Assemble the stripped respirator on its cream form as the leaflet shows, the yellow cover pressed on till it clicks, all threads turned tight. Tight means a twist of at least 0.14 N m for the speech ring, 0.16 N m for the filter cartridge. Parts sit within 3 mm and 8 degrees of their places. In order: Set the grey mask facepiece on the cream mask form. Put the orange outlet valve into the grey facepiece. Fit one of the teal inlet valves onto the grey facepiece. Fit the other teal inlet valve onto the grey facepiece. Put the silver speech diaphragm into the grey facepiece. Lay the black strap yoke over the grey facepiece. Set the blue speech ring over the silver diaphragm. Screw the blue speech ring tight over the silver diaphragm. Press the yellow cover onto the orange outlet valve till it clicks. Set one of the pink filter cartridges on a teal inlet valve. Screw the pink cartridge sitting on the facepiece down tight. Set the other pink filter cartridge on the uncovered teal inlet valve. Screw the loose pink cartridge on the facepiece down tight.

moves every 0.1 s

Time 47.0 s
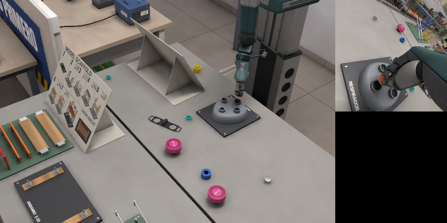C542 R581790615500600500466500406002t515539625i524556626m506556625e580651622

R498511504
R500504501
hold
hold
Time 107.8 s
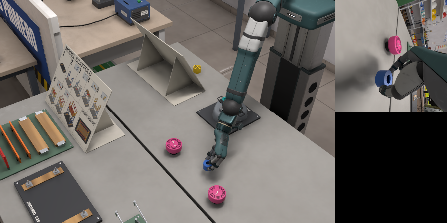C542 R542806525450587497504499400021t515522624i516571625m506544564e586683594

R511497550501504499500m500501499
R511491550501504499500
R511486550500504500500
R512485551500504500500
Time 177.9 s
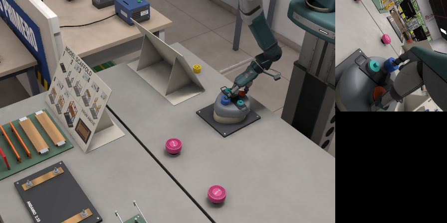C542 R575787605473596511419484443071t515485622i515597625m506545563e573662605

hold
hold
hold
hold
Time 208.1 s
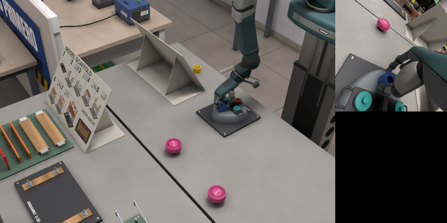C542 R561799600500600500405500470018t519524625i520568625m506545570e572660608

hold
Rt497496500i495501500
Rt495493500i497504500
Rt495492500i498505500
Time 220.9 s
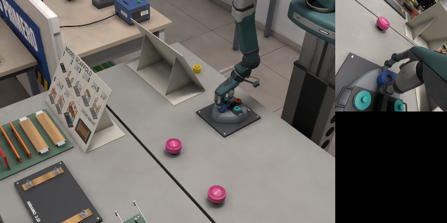C542 R562799601501600500404501471014t509525627i533563625m506545570e572659608

Rt499514497i492487496
Rt505512497i492488496
Rt506512497i491488496
Rt507512496i490488495
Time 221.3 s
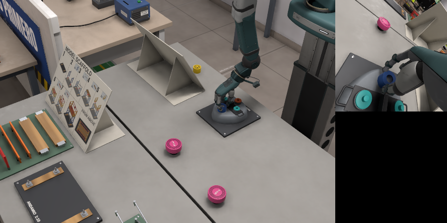C542 R562799600500600500405500470014t509525626i530563625m506545570e572660608

Rt508513495i490488495
Rt508514495i490488495
Rt507515495i491486495
Rt505516495
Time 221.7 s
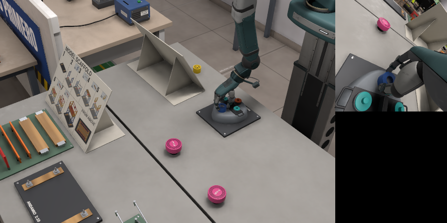C542 R561799600500600500405500470018t520524624i519569625m506545570e572660608

Rt503516495
Rt497496499i497502500
Rt495493500i497505500
Rt494492500i498505500
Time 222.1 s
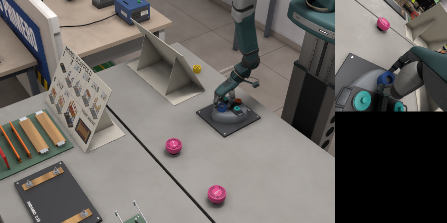C542 R561799600500600500405500470024t519520624i514573625m506545570e572660608

Rt491495500i504502500
Rt486500500i513499500
Rt480505500i518494500
Rt479508500i516492500
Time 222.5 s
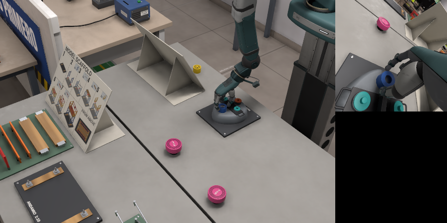C542 R562799600501600500405500470024t513519626i530571625m506545570e572660608

Rt484510499i508490499
Rt490515498i498487498
Rt495519496i491484496
Rt499515497i491487496
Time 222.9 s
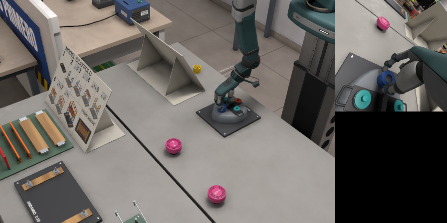C542 R562799601501600500404501471013t509525627i533562625m506545570e572660608

Rt504513497
Rt505512497i492488496
Rt506513496i491489495
Rt507513495i490489495
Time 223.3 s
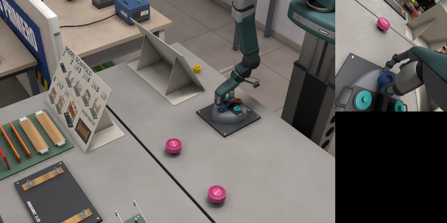C542 R562799600500600500405500470015t510524626i530563625m506545570e572660608

Rt508514495i491488495
Rt507515494i492487495
Rt506515495i493486496
Ri494485496
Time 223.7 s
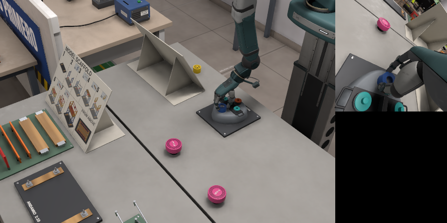C542 R561799600500600500405500470017t522525624i519569625m506545570e572660608

Rt497497500i494501500
Rt495493500i497503500
Rt494491500i498505500
Rt494494500i502503500
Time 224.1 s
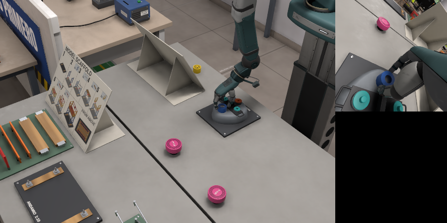C542 R561799601500600500405500470026t518518624i514574625m506545570e572660608

Rt488498500i509500500
Rt482504500i517495500
Rt479508500i518492500
Rt481509499i511491499
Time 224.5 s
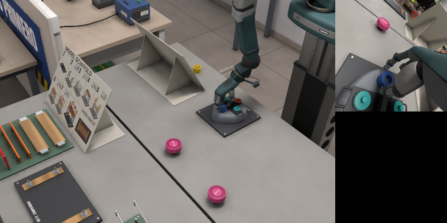C542 R562799600501600500404501470021t513521626i533569626m506545570e572659608

Rt488512498i501489498
Rt493517497i493485497
Rt497520496i491484496
Rt501513497i492487496
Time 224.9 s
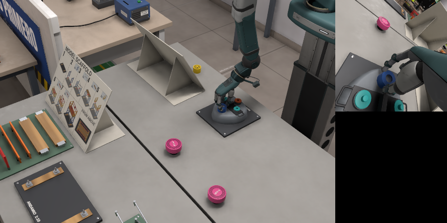C542 R562799601501600500404501470013t507526626i533562625m506545570e572660608

Ri491488496
Rt507512496i491488495
Rt507513496i490489495
Rt508514495i490488495
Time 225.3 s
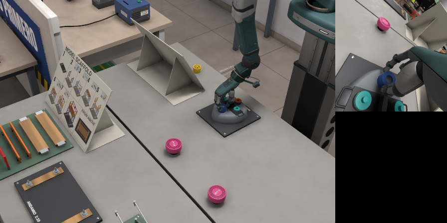C542 R562799600500600500405500470016t511524625i529564625m506545570e572660608

Rt508515495i491488495
Rt507516495i492486495
Rt505516495i494485495
hold
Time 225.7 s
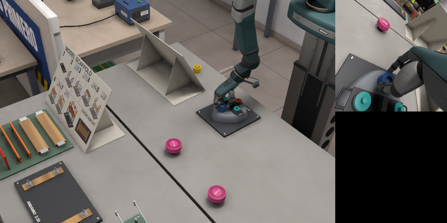C542 R561799600500600500405500470017t523525624i516569625m506545570e572660608

Rt496495499i497502500
Rt494492500i498505500
Rt493492500i499505500
Rt490495500i506502500
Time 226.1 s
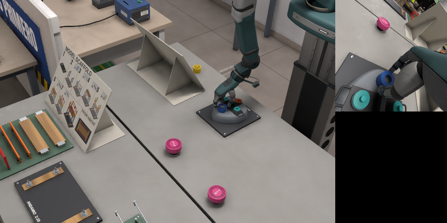C542 R562799601500600500405500470027t517518624i514575625m506545570e572660608

Rt484501500i514497500
Rt480506500i519493500
Rt480508500i514491500
Rt485510499i506490499
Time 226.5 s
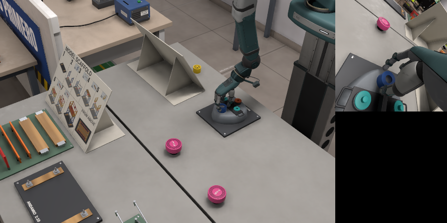C542 R562799600501600500404501470021t512521626i533569625m506545570e572659608

Rt491515497i496486497
Rt496519496i491483496
Rt499514497i492487496
Ri491488496
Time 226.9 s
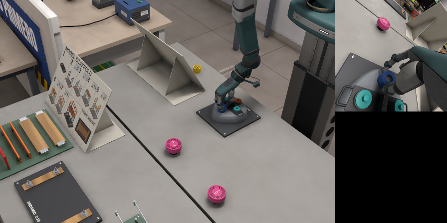C542 R562799600501600500405501470012t509526626i532561624m506545570e572660608

Rt505512497
Rt506513496i491489495
Rt506513495i490489495
Rt507514494i490489495
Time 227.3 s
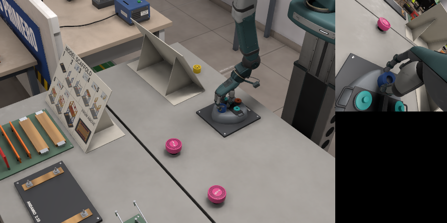C542 R562799600500600500405500470016t514524625i528565625m506545570e572660608

Rt506515494i491487495
Rt505515495i493486496
hold
Rt496496500i496502500
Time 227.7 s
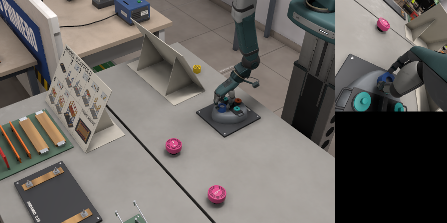C542 R561799600500600500405500470016t524526623i516569625m506545570e572660608

Rt494492500i497504500
Rt494491500i498505500
Rt492494500i503503500
Rt486499500i511499500
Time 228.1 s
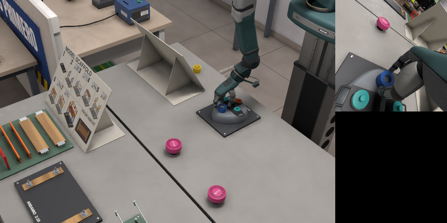C542 R562799601500600500405500470028t516517624i516575625m506545570e572660608

Rt481504500i518495500
Rt479508500i517492500
Rt483509499i509491499
Rt489513498i499487498
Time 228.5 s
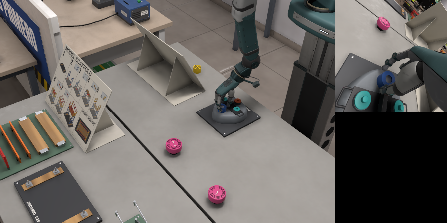C542 R562799600501600500404501471019t513522627i534566625m506545570e572659608

Rt494518496i492484496
Rt496519496i491484496
Rt503513497i492488496
Rt505512497i491489496
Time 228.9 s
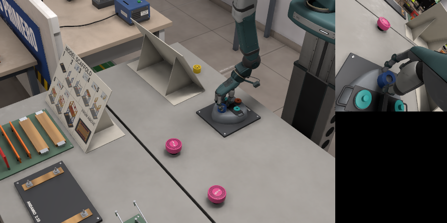C542 R562799600501600500405500470012t508526626i532561625m506545570e572660608

Rt507512497
Rt507513496i490489495
Rt507514495i490489495
Rt507514495i491488495
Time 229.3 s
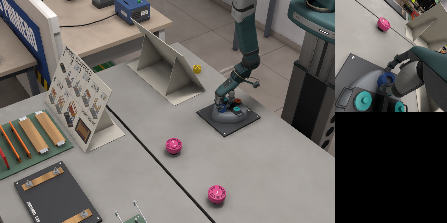C542 R562799600500600500405500470017t516524625i524567625m506545570e572660608

Rt505515494i492486495
Rt503515495
Rt501515496i497484496
Rt495494500i497503500
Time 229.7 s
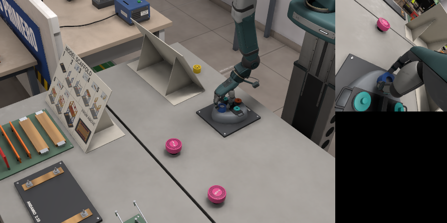C542 R561799600500600500405500470017t524526623i516569625m506545570e572660608

Rt494491500i498505500
Rt491491500i500505500
Rt488495500i507501500
Rt483502500i516496500
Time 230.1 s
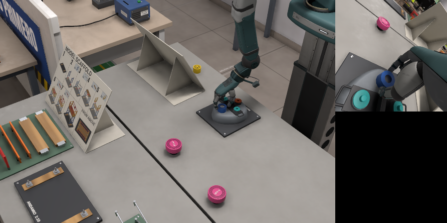C542 R561799601500600500405500470027t515517624i519574625m506545570e572660608

Rt480507500i519492500
Rt480509500i513491500
Rt486511499i503489499
Rt492516497i494485497
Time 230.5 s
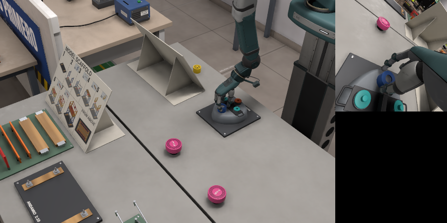C542 R562799601501600500404501471016t513523627i534563625m506545570e572659608

Rt496519496i491484495
Rt499514497i492487496
Ri491488496
Rt505512497i491489496
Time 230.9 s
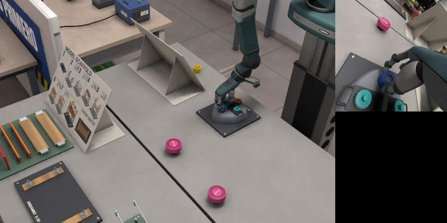C542 R562799600501600500405501470012t510526626i532561625m506545570e572660608

Rt505512495i490489495
Rt506513495i490489495
Rt507514495i491488495
Rt506515495i492487495
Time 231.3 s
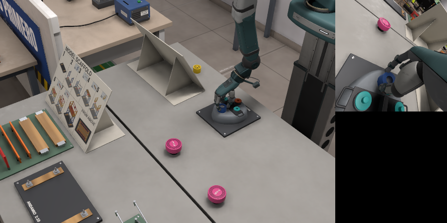C542 R562799600500600500405500470017t518524625i523567625m506545570e572660608

Rt504515495i493486496
Rt502515495
Rt495495500i495502500
Rt493491500i497505500
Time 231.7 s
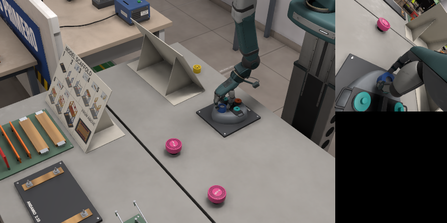C542 R561799600500600500405500470019t523524624i515571625m506545570e572660608

Rt492490500
Rt491494500i505502500
Rt485500500i513498499
Rt480506500i518494499
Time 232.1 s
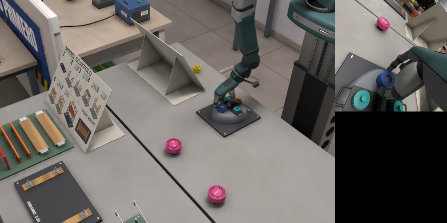C542 R562799601500600500405500470027t515517624i520574625m506545570e572660608

Rt479508500i516492500
Rt483510499i507491500
Rt490514498i498487498
Rt495518496i491483496
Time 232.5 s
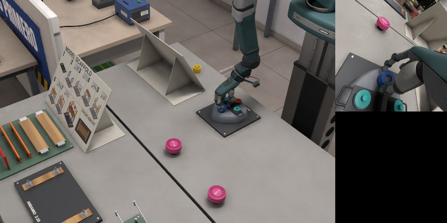C542 R562799601501600500404501471016t513523627i534564625m506545570e572659608

Rt499514497
Rt503513497i492488496
Rt504512497i491489496
Rt506512496i491489495
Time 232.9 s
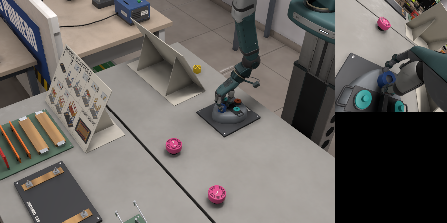C542 R562799600501600500405500470014t510525626i530563625m506545570e572660608

Rt507513495i491489495
Rt507514495i491488495
Rt507515495i491488495
Rt505515495i491486495
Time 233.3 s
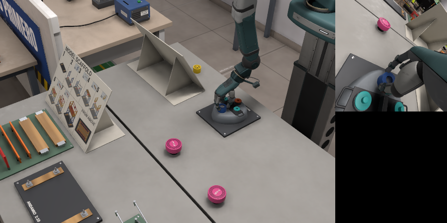C542 R562799600500600500405500470017t520525624i522568625m506545570e572660608

Rt503515495
Rt496496499i495501500
R501500504t494493500i497504500
Rt493491500i498505500
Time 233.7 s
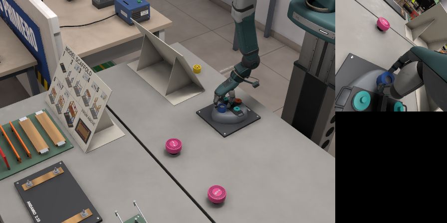C542 R561799600500600500405500470021t521522624i515572625m506545570e572660608

Rt494494500i502503500
Rt489498500i510500500
Rt482503500i517495500
R500500500t479508500i518492500
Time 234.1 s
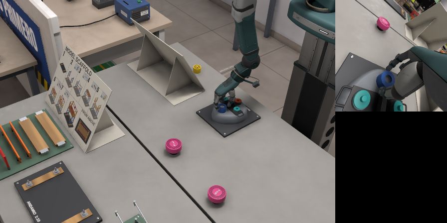C542 R562799600500600500405500470025t514518625i527572625m506545570e572660608

Rt481509500i511491500
Rt487512499i501488499
Rt493517497i493484497
Rt496519495i490484495
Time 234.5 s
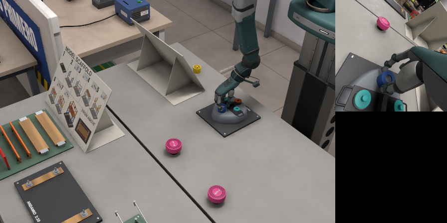C542 R562799601501600500404501471013t509525627i533562625m506545570e572660608

Rt500513497i492487496
Rt504512497i491488496
Rt505512496i491489495
Rt506513496i491489495
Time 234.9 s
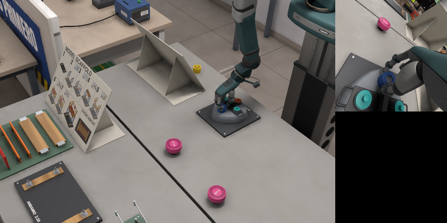C542 R562799600501600500405500470014t511525626i530563625m506545570e572660608

Rt507513495i491489495
Rt506514495i491488495
Rt506515494i492487495
Rt504515495i494485495
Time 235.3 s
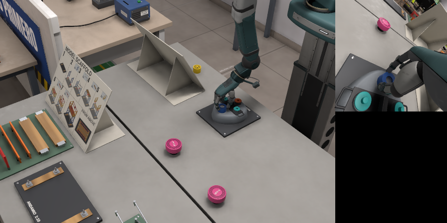C542 R561799600500600500405500470017t522525624i520568625m506545570e572660608

Ri496484495
Rt495494500i496503500
Rt493491500i497506500
Rt492491500i499505500
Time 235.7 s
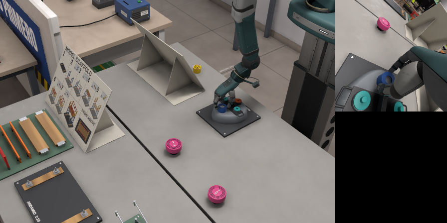C542 R561799600500600500405500470024t519520624i515574625m506545570e572660608

Rt489495500i506502500
Rt484501500i514497500
Rt480506500i519493500
Rt480508500i514491500
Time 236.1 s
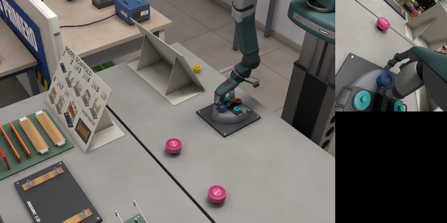C542 R562799600501600500405500470023t513520625i531570625m506545570e572660608

Rt485510499i505490499
Rt491515498i496486498
Rt495519496i491483496
Rt499514497i492486496
